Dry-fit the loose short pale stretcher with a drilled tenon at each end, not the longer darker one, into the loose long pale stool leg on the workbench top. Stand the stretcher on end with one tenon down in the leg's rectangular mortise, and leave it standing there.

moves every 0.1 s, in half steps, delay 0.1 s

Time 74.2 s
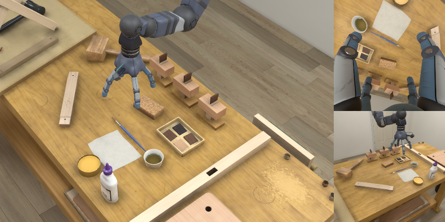C547 R476784535495600494465504593150t500414647i586500647m500586647r414500647e522745584

hold
B505500500
B516499500
B531497500
B545496500
B553496501
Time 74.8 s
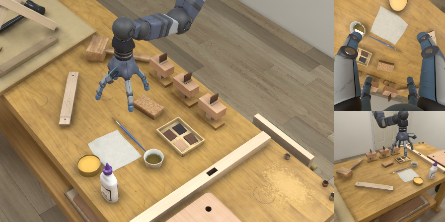C547 R468784530495600494465504593150t500414647i586500647m500586647r414500647e517745580

B555496501
B552496500
B545496500
B532497500
B516498500
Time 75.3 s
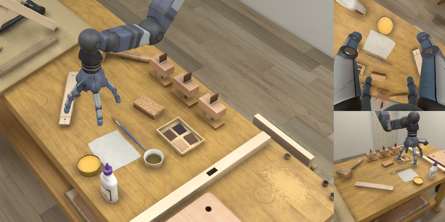C547 R444784514495600494464504593150t500414647i586500647m500586647r414500647e491745563

hold
hold
hold
hold
hold
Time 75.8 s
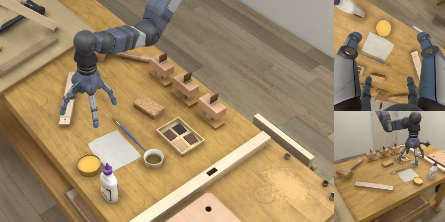C547 R444784514495600494464504593150t500414647i586500647m500586647r414500647e490745562

R498502502
R490512508497498506500t500504500i496500500m500496500r504500500
R481524517492494511500t500507500i493500500m500493500r507500500
R473534530489492516500t500510500i490500500m500490500r510500500
R464542543486490520500t500510500i490500500m500490500r510500500
R461546560488486522500t500509500i490500500m500490500r510500500
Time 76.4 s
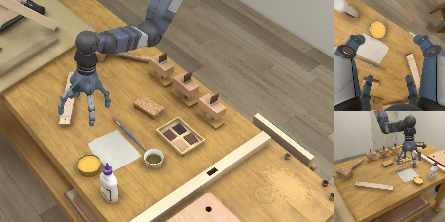C547 R438790518487598488460506591138t500423647i577500647m500577647r423500647e492749568

R459544574492486525500t500506500i490500500m500490500r510500500
R462540581496486524500t500505500i489500500m500489500r511500500
R467536586501486520500t500505500i496500500m500496500r504500500
R470530588505486517500t500507500i496500500m500496500r504500500
R470528590507486516500t500499500i496500500m500496500r504500500
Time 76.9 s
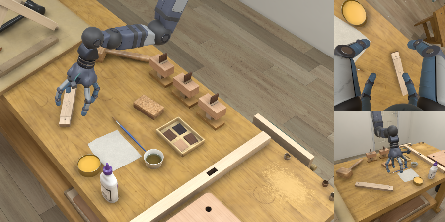C547 R428800539470593480447500585114t500434647i564500647m500564647r436500647e500760584

R470528590510486512500t500509501i479500499m500479499r521500499
R472530593512486510500t500499500i499500500m500499500r501500500
R472536591515486509500t500502499
R474542589515486505500t500501499i508500500m500508500r492500500
R479540575512490502500t500502499i504500499m500504499r496500499
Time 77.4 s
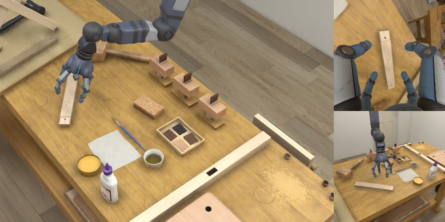C547 R420809563463592486436486576105t500437647i559500647m500559647r441500647e505764595

R485540560510492500500t500501500
R491534541508494499500
R493526527506496499500
R498514514
R499504506
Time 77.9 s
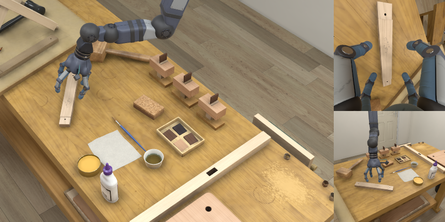C547 R417819576464593491431481570106t500439647i561500646m500561646r439500646e504764598

hold
R500500500
R498502498t500502500i498500500m500498500r502500500
R492518497501500494500t500506500i494500500m500494500r506500500
R484534497504500487500t500509500i491500500m500491500r509500500
R480542497506502479500t500510500i489500500m500489500r511500500
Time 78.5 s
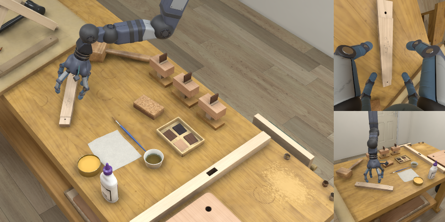C547 R416820576466594491431481570102t500441647i559500646m500559646r441500646e503763598

R485546495507502473500t500508500i488500500m500488500r512500500
R490544498506502477500t500508500i488500500m500488500r512500500
R494538499503500484500t500509500i488500500m500488500r512500500
R500530500501500492500t500511500i488500500m500488500r512500500
R500520500t500511500i488500500m500488500r512500500
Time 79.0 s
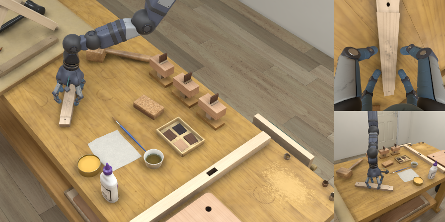C547 R413832575485599496429492570071t500455647i543500646m500542646r458500646e486755594

R502512500t500511500i489500500m500496500r499500500
Rt500502499i496498499m498496499r504502499
Rt500506497i489496496m497489496r510502496
Rt500510495i483496493m497482493r518502494
Rt500511496r517503495
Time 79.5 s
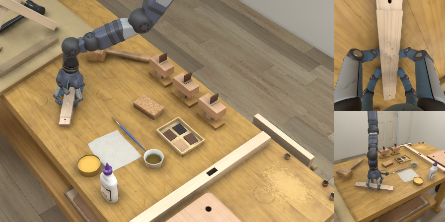C547 R413835575485599496429492570059t500462647i536502647m502537647r463499646e485754593

Ri484495494m496484495r515504496
Rr514506496
Ri485494495m494485496
Ri485493495
hold
R500498498i485492495m493485495r514507496
R501482492500498502500
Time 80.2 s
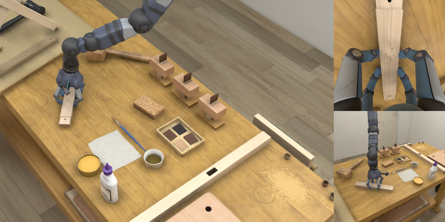C547 R413835575485599497429492570056t500463646i535503646m503535646r465497646e485754593

R503462484499496504500
R513444470497494508500i485491495r515509495
R526434454496492513500
R545434441493492517500
R554440432489492516500i485490494m492485495r515509495
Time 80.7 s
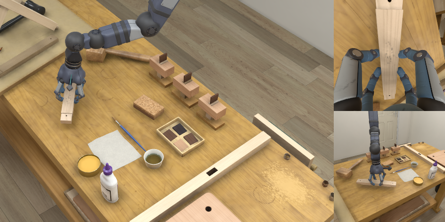C547 R418822567478597493427488567056t500463646i535502646m502535646r465498646e497761592

R563448432487494516500
R567452428485494518500i485489494r515510495
R575460430483494515500
R575464430481494513500
R577468428480494513500i485489495m491485495r515511495e554512526
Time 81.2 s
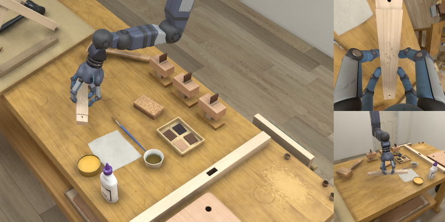C547 R436809548464591479425485564056t500463646i535502646m502535646r465498646e516767595

R580472427476494510500e550510529
R581474429475494506500e542506528
R584476427473492503500e534504524
R585480430472490499500
R587484430472488495500m490485495
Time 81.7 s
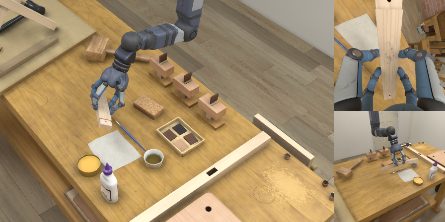C547 R454802531459582460423493563056t500463646i535502646m502535646r465498646e526768601

R585484432475488494500
R587484434475486492500
R588484436476484488500
R590482440476482486500
R589482442478480486500m489485495
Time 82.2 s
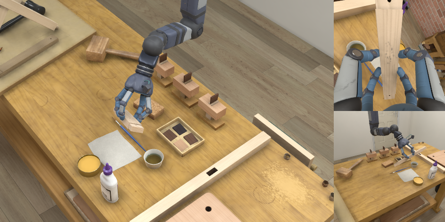C547 R478796513470572437416512553056t500463646i535502646m502535646r465498646e531769605

R591482445480476484500
R589480444481474482500
R588480446481474480500
R590482449481472479500
R586482450483472479500
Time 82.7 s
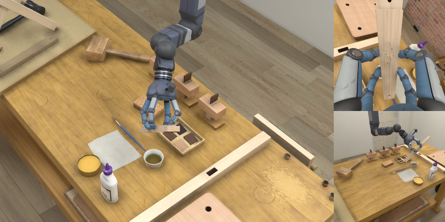C547 R504791498495561421411533531056t500463646i534502646m501535646r465498646e529769603

R583484454484472477500
R581484457484474475500
R576486462484476473500
R575486464487476471500
R573488468487478469500
